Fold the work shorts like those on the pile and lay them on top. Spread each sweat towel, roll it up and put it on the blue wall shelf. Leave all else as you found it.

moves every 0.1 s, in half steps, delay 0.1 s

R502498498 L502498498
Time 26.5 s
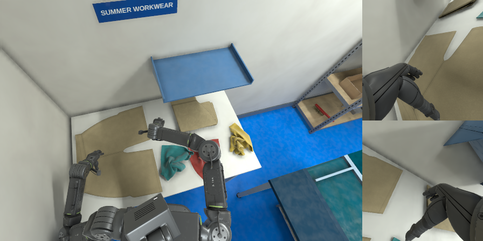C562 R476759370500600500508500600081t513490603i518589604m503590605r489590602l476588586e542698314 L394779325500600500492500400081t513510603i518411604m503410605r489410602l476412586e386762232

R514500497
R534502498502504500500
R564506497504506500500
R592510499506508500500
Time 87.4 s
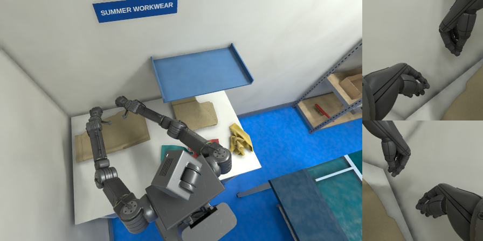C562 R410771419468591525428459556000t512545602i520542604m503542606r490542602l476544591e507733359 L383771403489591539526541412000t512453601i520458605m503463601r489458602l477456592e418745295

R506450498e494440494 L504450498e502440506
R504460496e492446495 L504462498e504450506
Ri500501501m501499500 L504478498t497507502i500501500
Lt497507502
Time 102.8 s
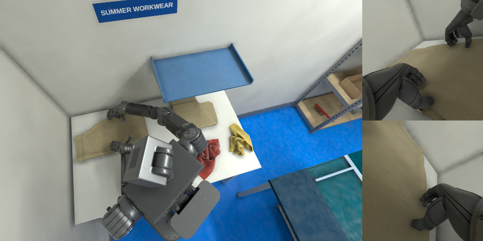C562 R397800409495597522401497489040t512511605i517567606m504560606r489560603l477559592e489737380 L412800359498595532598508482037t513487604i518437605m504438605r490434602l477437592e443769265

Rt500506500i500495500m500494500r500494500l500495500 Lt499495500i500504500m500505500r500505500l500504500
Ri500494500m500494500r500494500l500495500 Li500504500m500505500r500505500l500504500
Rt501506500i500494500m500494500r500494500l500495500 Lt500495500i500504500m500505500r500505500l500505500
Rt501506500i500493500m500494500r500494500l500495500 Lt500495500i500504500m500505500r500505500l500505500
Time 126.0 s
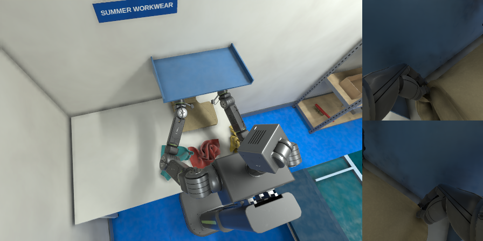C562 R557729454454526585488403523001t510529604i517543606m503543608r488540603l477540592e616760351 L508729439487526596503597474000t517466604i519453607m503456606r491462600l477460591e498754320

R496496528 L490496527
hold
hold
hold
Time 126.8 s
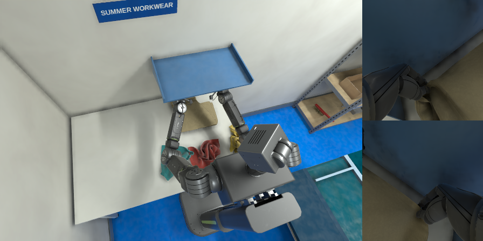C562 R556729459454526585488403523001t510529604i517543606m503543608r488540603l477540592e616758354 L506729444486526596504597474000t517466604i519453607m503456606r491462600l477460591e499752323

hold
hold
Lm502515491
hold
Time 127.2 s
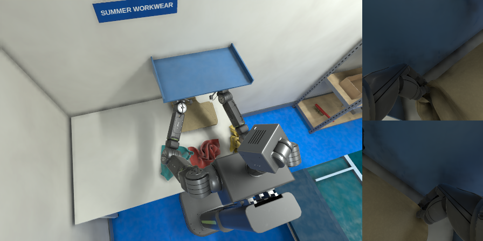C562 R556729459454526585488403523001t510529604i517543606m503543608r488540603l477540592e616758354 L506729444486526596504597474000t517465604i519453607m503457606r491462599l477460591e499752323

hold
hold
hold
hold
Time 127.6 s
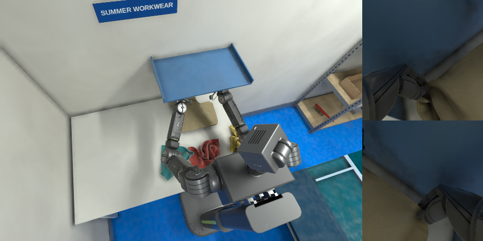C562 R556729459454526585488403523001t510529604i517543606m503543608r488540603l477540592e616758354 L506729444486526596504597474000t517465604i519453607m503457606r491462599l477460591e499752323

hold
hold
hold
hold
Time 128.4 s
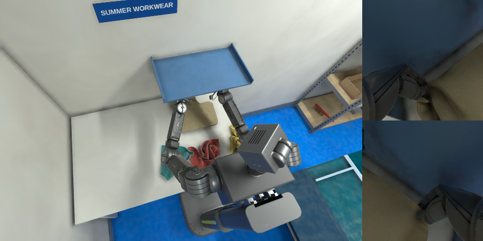C562 R556729459454526585488403523001t510529604i517543606m503543608r488540603l477540592e616758354 L506729444486526596504597474000t517465604i519453607m503457606r491462599l477460591e499752323

R502514498496500496500 L500514496496498498500
R504526496494500496500 L500526496492498499500
R504536496490500495500 L500536496488500499500
R504544496490500495500 L500542496488500499500
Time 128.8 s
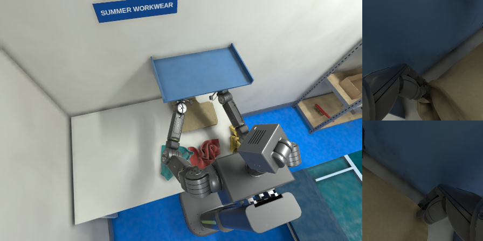C562 R556732459455529584486404526001t510529604i517543606m503543608r488540603l477540592e616758353 L506732444486529595504596471000t517465604i519453607m503457606r491462599l477460591e500753323

R504546496487500493500 L500546496486500497500
R504548494487500493500 L500546494486500497500
R504546494487500493500 L499546492486498497500
R505546490487500493500 L501546488486498499500
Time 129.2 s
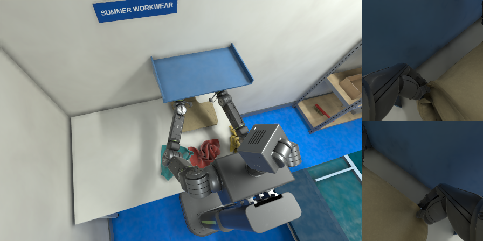C562 R556740459456537582483407532001t510529604i517543606m503543608r488540603l477540592e616760351 L507740444487537592505593464000t517465604i519453607m503458606r491463599l477460591e501755321

R505546486487500493500 L501546486488498499500
R507544481490500495500 L503544482488500499500
R508538477490500495500 L504540476488500497500
R510532469490500495500 L508534469488500497500
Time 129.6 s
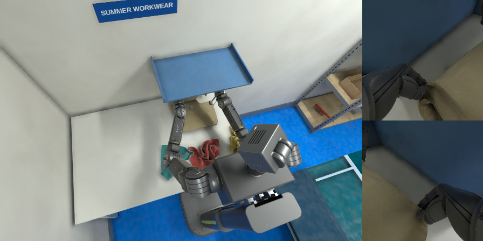C562 R557748457457543579479410538001t510529604i517543606m503543608r488540603l477540592e617761348 L507748442487543589506590457000t517465604i519453607m503458606r491463599l477460591e501756318

R513530461490500495500 L509530461488500499500
R515526455492500495500 L511528455490500499500
R517526453492500495500 L513526451490498499500e475508466
R515526453492500495500 L513528451490498499500
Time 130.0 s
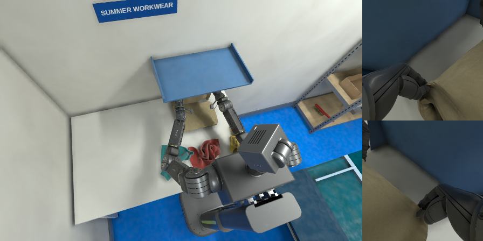C562 R559754451459549577477413543001t510529604i517543606m503543608r489540603l477540592e618765342 L509754436488549586507587452000t517465604i519453607m503459606r491463599l477460591e498758313

R515526453492500495500 L513526453490500499500
R515526455492500495500 L511528455490500499500
R515528457490500495500 L511528455488500499500
R515528457490502495500 L511530455488502499500
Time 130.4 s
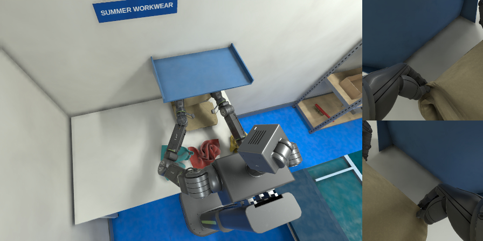C562 R561758443460554574474416547001t510529604i517543606m503543608r489540603l477540592e619768334 L511758429488554584508584447000t517465604i519453607m503459606r491463599l477460591e495759307

R513526459490502495500 L511528457488502499500
R511522463492502497500 L509524463490502499500
R510518471494502496500 L508518471
L505512482
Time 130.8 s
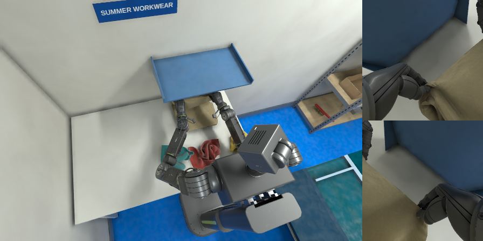C562 R563763437463559572473419552001t510529604i517543606m503543608r489539603l477540592e618770328 L513763422489559580508581442000t517465604i519453607m503459606r491463599l477460591e492760303

R505504492e508502497 L501504490498500500500
R504500496 L500500494498500500500
hold
hold
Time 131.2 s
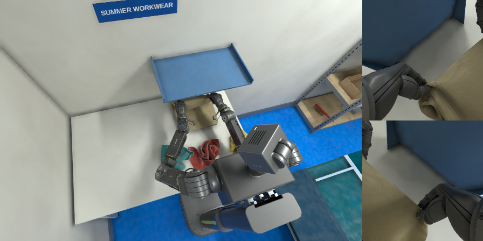C562 R563764436464560571472420553001t510529604i517543606m503543608r489539603l477540592e619770327 L513764421490560579508580441000t517465604i519453607m503459606r491463599l477460591e492760302

hold
hold
R503502492498500500500 L501502492498500500500
R505506484496500500500 L503506484496500500500
R508510473494500498500 L506512473494500498500
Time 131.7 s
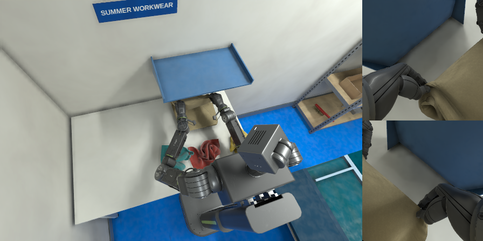C562 R563764435464561571472421554001t510529604i517543606m503543608r489539603l477540592e619770326 L514764420490561579508580440000t517465604i519453607m503459606r491463599l477460591e491760301

R512514465494500496500e516506475 L507516463492502499500
R513518459492500497500e518506471 L511520459492502499500
R513522457492500497500 L511522457490502499500
R513522459492500497500 L511524457490502499500t503460470e484496475
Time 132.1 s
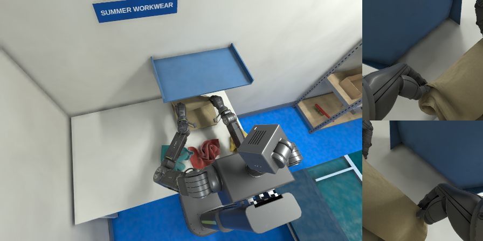C562 R565767430465564568471423557001t510529604i517543606m503543608r489539603l477540592e621771321 L515767415491564577508577437000t517465604i519453607m503459606r491463599l477460591e490760297

R513522459492502495500 L511524457490502499500e484496475
R513524459492502495500e518504469 L511524457490502501500e486496475
R513524459492502497500e518504469 L511524457490502501500e488498473
R513524459492500497500 L513524457490502499500e490498473
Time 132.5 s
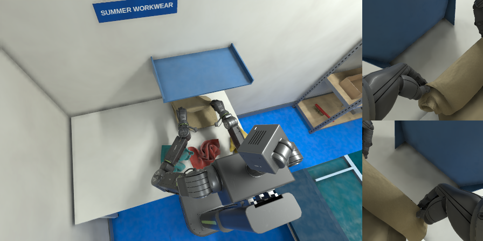C562 R567772423467568566469427561001t510529604i517543606m503543608r489539603l477540592e623772315 L517772408492568573507573432000t517465604i519453607m503459606r491463599l477460591e487760293

R513524459492500497500 L511526459490502499500e490498473
R513524461492502497500 L511526459490502499500e492498474
R513526461492502497500 L511528459492504501500e492500474
R513528461492502497500e516500469 L511528459492504501500
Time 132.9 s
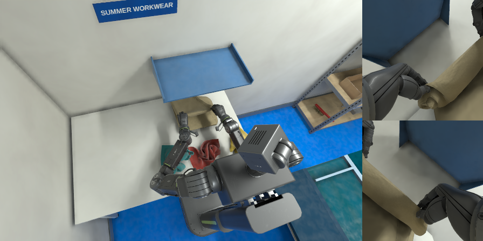C562 R569776416469572563468430564001t510529604i517543606m503543608r489539603l477540592e625772308 L519776402494572569507570428000t517465604i519453607m503459606r491463599l477460591e486760288

R511526461492502497500e518500471 L511528461492504499500
R511528461492502497500e514498469 L511528461490502499500
R513528463492502497500 L511528461490504499500
R513528463492502497500 L511528461492504501500
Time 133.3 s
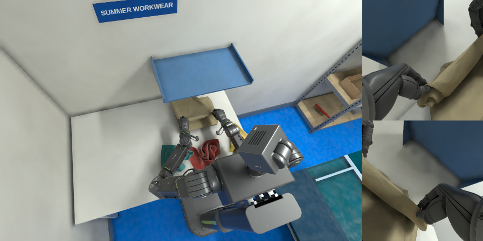C562 R570781410472575560468434568001t510529604i517543606m503543608r489539603l477540592e627772303 L521781396496575566505566425000t517465604i519453607m503459606r491463599l477460591e485760284

R511528463492502497500e514496471 L511528463492504501500
R510524467494502496500e512496477 L510526467
R508520475 L508520475494502500500
R507512483496502498500 L505512484
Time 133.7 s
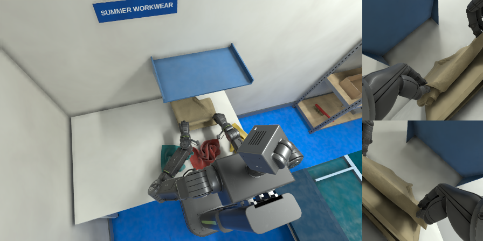C562 R572786405474578557467438571001t510529604i517543606m503543608r489539603l477540592e628771298 L522786390497578563504563422000t517465604i519453607m503459606r491463599l477460591e485760280

hold
hold
R502498498500500500500
hold
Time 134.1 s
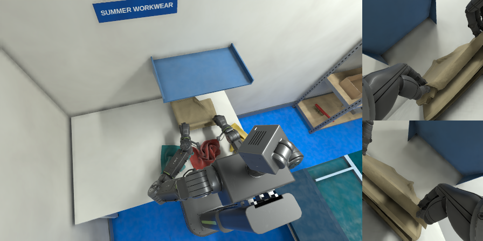C562 R573787403475579556467439572001t510529604i517543606m503543608r489539603l477540592e628771297 L523787389497579562503562421000t517465604i519453607m503459606r491463599l477460591e485759280

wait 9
R502506496 L502506496498500500500
R503512492498502500500e504500498 L503512492
R503518490496504498500e504500496 L503518490496500500500
R505518490496504498500 L503520488496500500500
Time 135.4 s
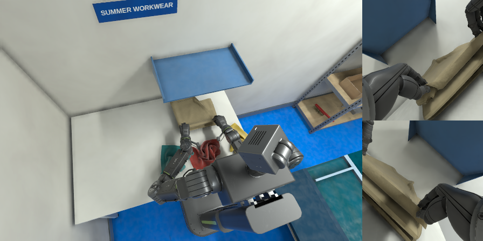C562 R573788403475579556468439572001t510529604i517543606m503543608r489539603l477540592e628771297 L523788388497579561503561421000t518464604i519453607m503459606r491463599l477460591e485760279

R505520490496504498500 L503522488496500500500
R505520490 L503522490496500500500
R503516492496502498500e502498496
Rt509543471 L502512496
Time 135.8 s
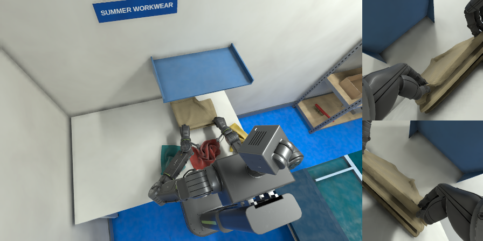C562 R573791401477580555469440574002t511529604i517543606m503543607r489539603l477540592e628770295 L523791386497580560503560420000t518465604i519453607m503459606r491462599l477460591e485760278

hold
hold
hold
hold
hold
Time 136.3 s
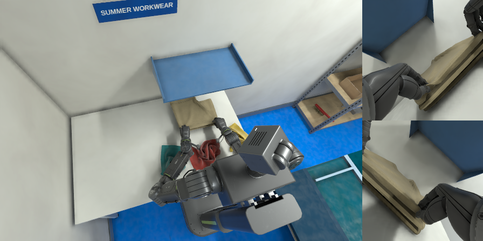C562 R573791401478581555469441574002t511529604i517543606m503543607r489539602l477540592e628770295 L523791386497580560503560420000t518464604i519453607m503459606r491462599l477460591e486760278

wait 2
Rt509543472 Lt503460471
R502504500t508540477i498478488m502485491r500502500l499502500 L502504502t502465476i496528485m501510493r499498501l499498501
R504500500t504522491i500493496m500499496r500510501l498510501 L502502500t498485492i499510496m501498497r499490502l498491501
R504498500t502498500i500512501m500510498r500516500l499519501 L502500500t495509500i499495498m500487500r499481503l499484501
R504494500t501489501i500514500m501511498r501517500l501518500 L502496500498500498500t495516501i499490498m499487499r500484502l500484500
R502492498t501486501i499513498m501514499r501511499 L502492500t495519501i498488498m499485500r500488501
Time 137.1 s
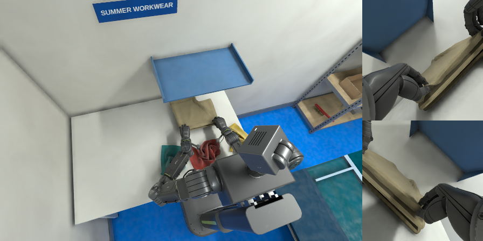C562 R573791401478581554469442575012t513528604i518553606m503551605r489553603l475556593e629770295 L523791386497580559503559420010t514471604i518448605m504448605r490446602l475446593e485760278

R502490496m501509500r501506500 L502490498t497514501i499489499r500494500l501494499
R502490496t500497500i500502499m500504500 L502490496t499504501i500496500m500497501
R502490496r500501500 L502490494t500499500i500501500l501498500
R503492492i500499501m500499500 L503492492
